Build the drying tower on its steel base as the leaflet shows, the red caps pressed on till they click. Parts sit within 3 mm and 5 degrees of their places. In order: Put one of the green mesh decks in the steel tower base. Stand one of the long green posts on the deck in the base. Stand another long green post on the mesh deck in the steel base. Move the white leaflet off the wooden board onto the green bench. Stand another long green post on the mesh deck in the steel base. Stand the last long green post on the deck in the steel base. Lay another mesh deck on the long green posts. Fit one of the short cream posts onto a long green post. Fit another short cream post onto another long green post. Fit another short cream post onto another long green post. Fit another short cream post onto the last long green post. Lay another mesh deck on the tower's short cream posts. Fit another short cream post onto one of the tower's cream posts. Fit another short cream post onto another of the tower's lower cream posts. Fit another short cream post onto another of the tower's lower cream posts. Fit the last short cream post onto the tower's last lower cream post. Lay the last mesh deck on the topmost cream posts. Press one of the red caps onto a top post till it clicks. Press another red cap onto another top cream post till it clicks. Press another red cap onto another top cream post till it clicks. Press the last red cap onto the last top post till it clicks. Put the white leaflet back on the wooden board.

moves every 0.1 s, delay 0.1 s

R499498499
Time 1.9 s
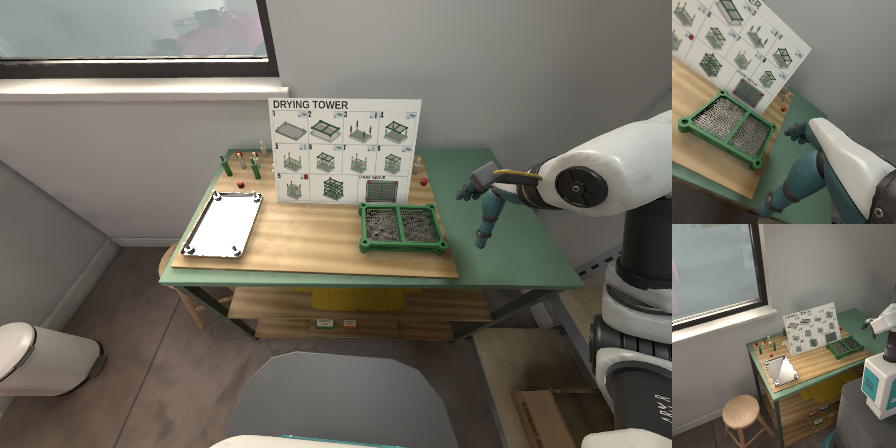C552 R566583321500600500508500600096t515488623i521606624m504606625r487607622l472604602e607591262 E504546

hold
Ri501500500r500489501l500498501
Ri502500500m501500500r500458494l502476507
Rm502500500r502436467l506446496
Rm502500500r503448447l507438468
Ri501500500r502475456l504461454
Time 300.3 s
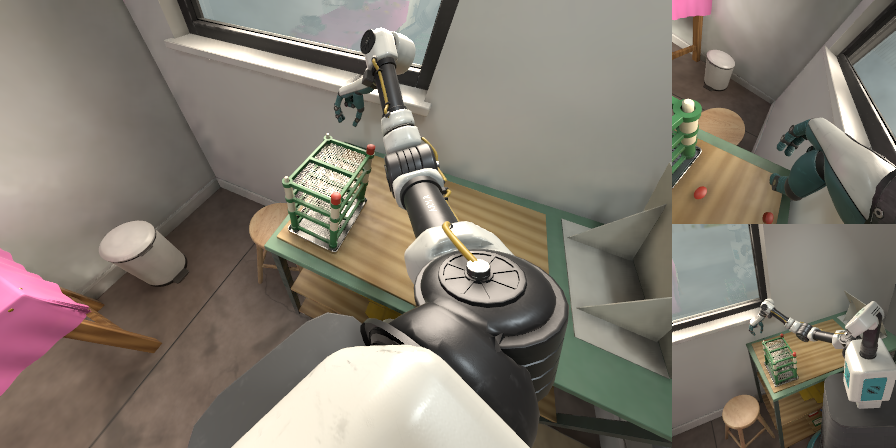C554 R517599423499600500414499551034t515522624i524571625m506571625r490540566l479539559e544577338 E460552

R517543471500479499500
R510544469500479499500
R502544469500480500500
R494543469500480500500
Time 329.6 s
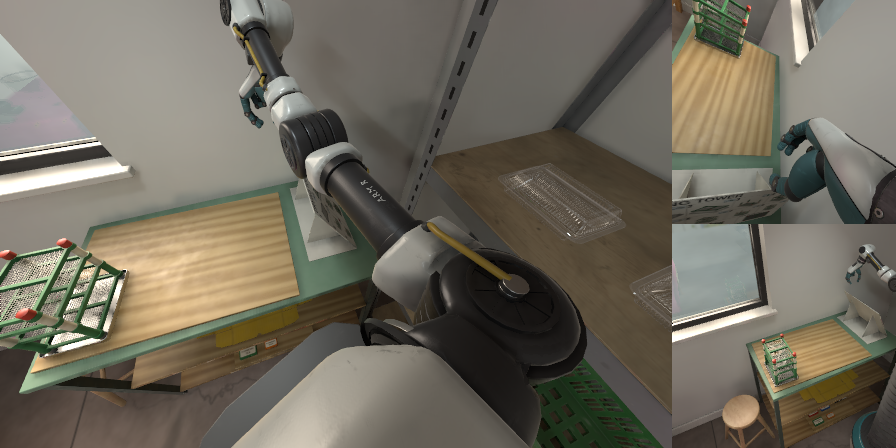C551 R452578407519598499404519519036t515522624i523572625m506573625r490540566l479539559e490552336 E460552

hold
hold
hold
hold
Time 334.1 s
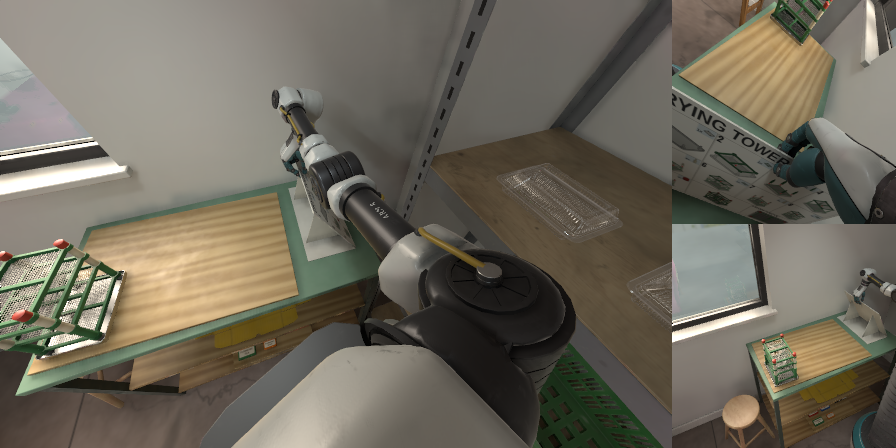C551 R471624408526596508407527477001t515538625i524554626m506554627r490540566l479539559e501573337 E460552

Rt504531484i496486492m499485490r500500497l501500497
Rt505534482i496484492m499483490
Rr500500497l501501497
Ri499483492m502482490r500500497
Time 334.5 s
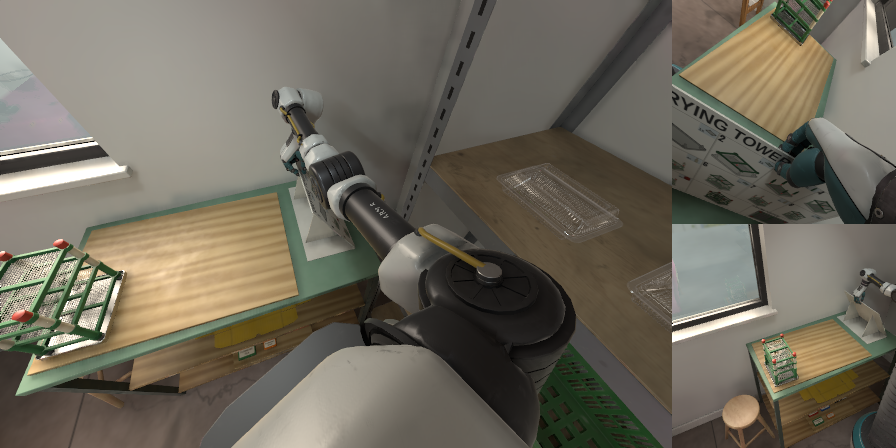C552 R471624408526596508407527477000t513541624i521553625m503553625r490540563l479539557e501573337 E460552

Rl500501498
Rr500500497l500500498
hold
Rt506532483r500501497l500501498
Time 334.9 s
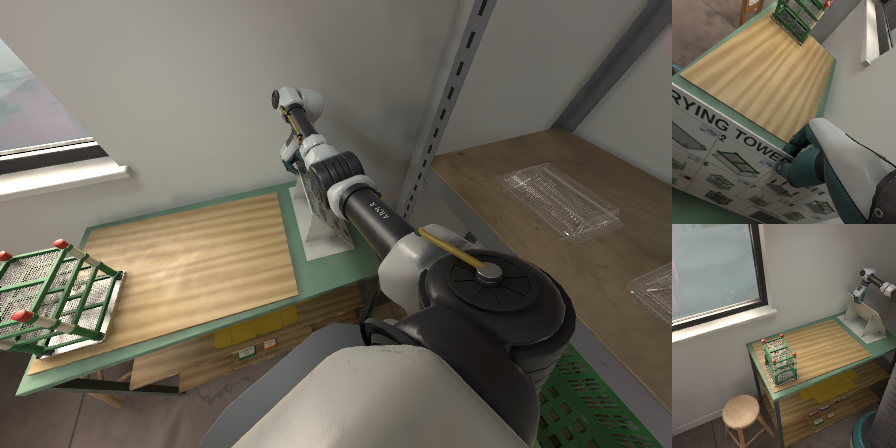C552 R471624408526596508407527477000t513541624i517553625m505553626r490540560l479540554e501573337 E460552

Ri502482491m500482489l500501498
hold
Rt505531484i501482492r500501498l500501499
Rt503532483i496486493l500501499
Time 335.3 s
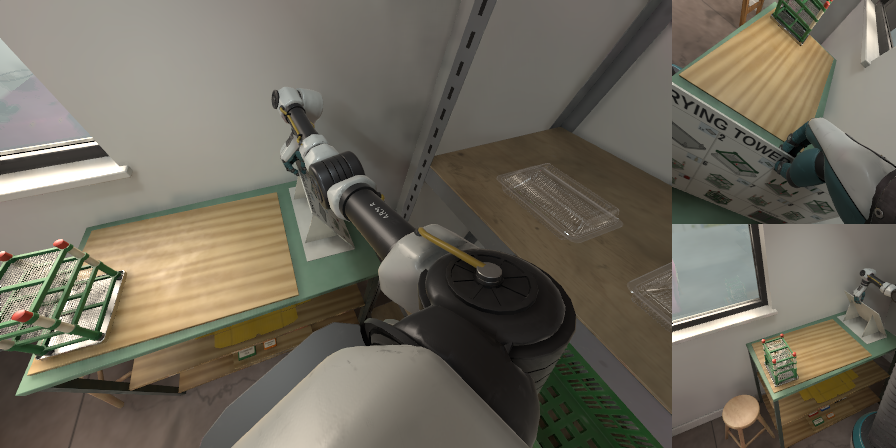C552 R471624408526596508407527477000t515541624i524552625m505553626r490541558l478541552e501573337 E460552

R501497497
Ri498484492r500502499
hold
hold
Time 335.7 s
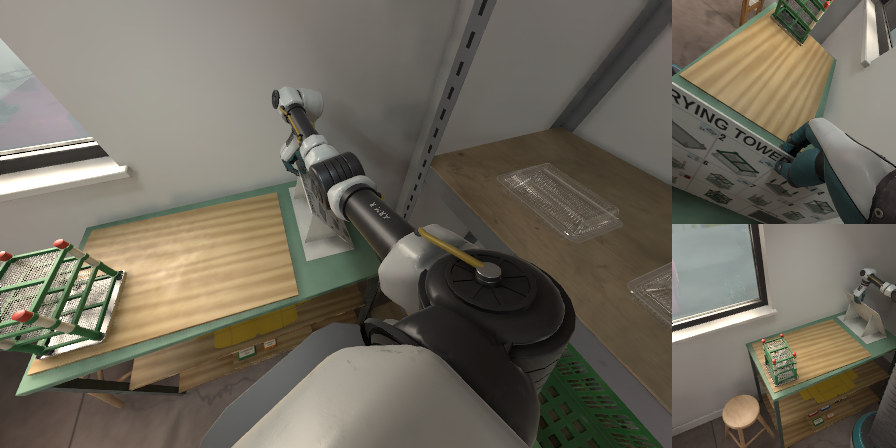C552 R471624408526596508407527477000t514541624i522553625m505553626r490542556l478542551e502573337 E460552

R506494499
R513490501i497485493
R521486504
R527485505
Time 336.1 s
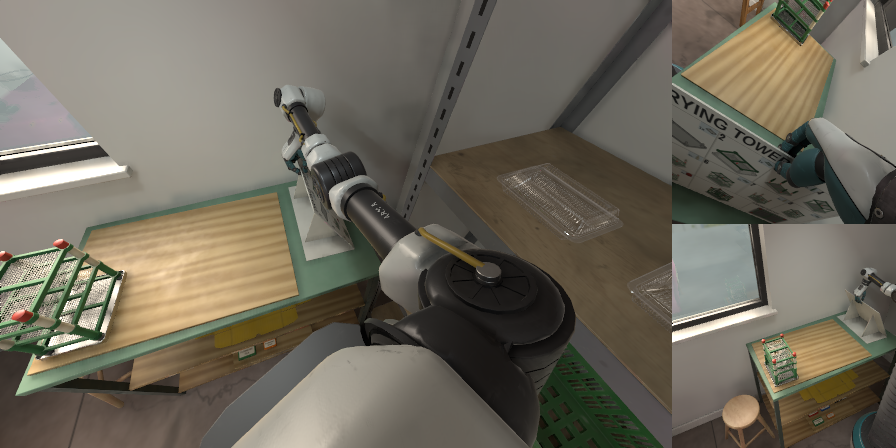C552 R474622409526596508407527477000t515541624i524552625m505553625r490543556l478542551e503574338 E460552

R531482507i494487494
R531480507
R522477504500501500500
R511477500500504499500
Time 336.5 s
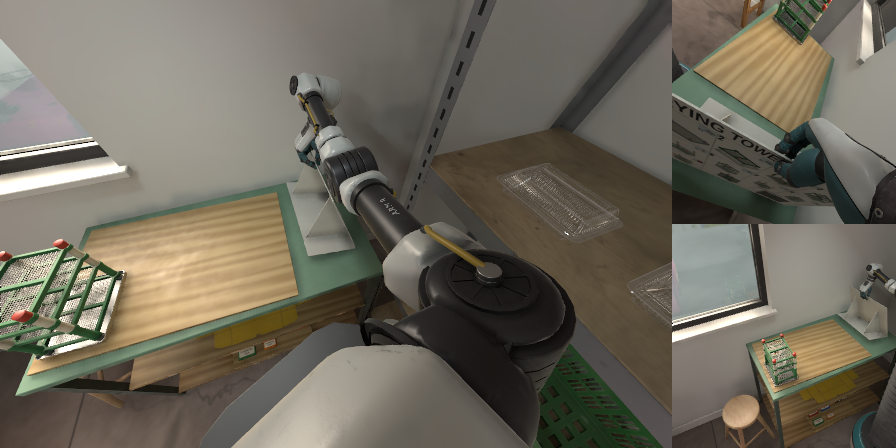C552 R485617412526596508406527477000t515540624i527551625m505553625r490543556l478542551e509571340 E460552

R502480497500509499500
R498486496500513500500
R496490496500514500500
R496491496500515500500
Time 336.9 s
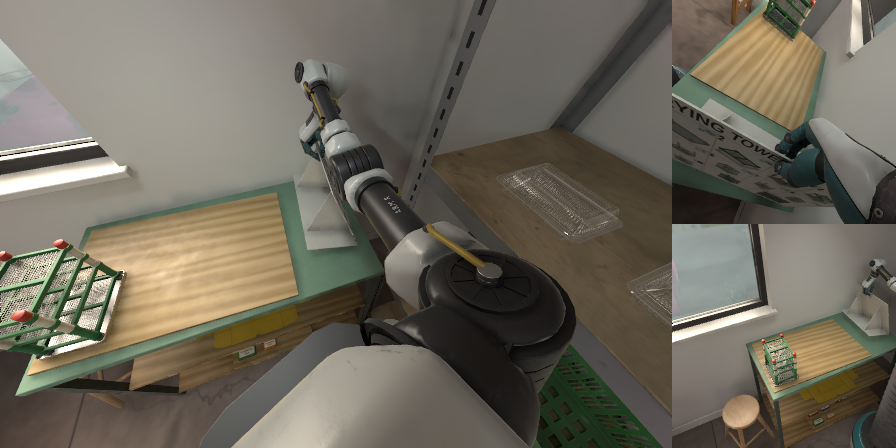C552 R488610413527596505405527487000t515540624i527551625m505553625r490543556l478542551e511572341 E460552

R496491496500516500500
R496492495500516500500t505533483i493486494
R495492495500515499500
R494492495500515499500
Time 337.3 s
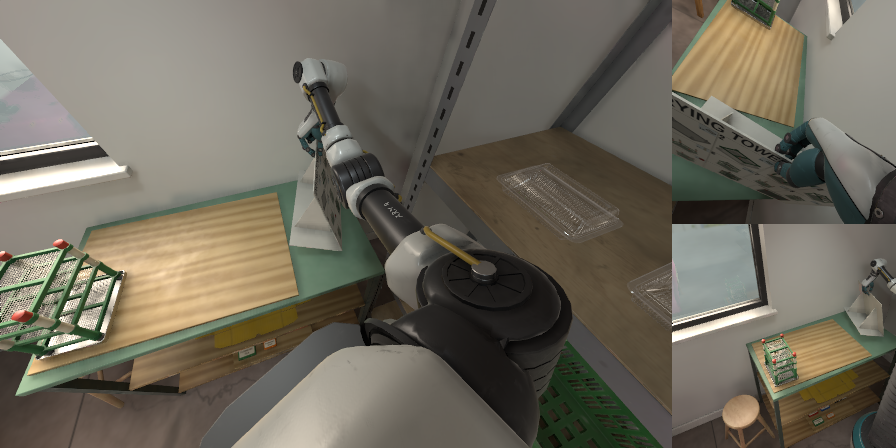C552 R486607412527596499404527508000t515540624i526551625m505553625r490543556l478542551e512576339 E460552

R494492495500515500500i497484492
R494492495501516500500
R494493495501515500500
R494494495500515500500i500482492m500485491
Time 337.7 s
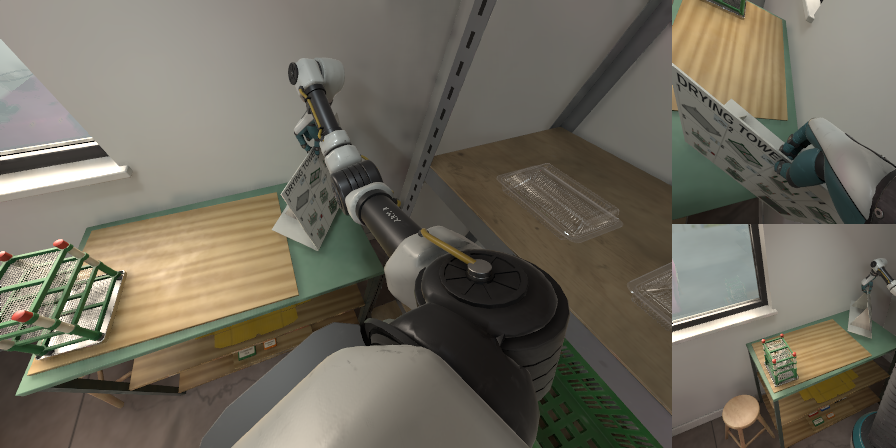C552 R484605411527596493408527528000t515540624i519553625m505551624r490543556l478542551e512580338 E460552

R494494496500515500500
R493494495500516500500
R493495495500516500500
R493495495500515499500t503532482i499482491m500486491
